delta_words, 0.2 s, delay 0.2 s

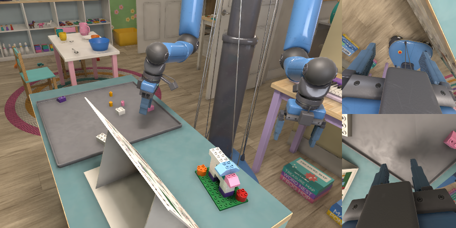R -79 494 830, -20 98 1, 20 3 98, 47. L 404 459 617, 0 100 0, -96 0 29, 94. Base. Camera 1394, 2 53 85, 100 -4 0

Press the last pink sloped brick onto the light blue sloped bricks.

R left 5 down 15 away 61 tipaway 1 cw 18 L right 0 B500500500
